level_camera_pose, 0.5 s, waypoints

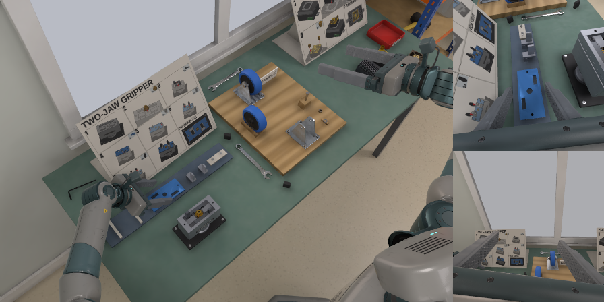R 300 697 703, -75 30 59, 66 24 72, 128. L -163 1163 566, 50 75 43, 66 0 -76, 70. Base. Camera 1212, 4 85 53, 100 -4 0
R575674426425530559566524572128 L459791392550575543566500424070 B500500500

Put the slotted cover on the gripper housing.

L462797394
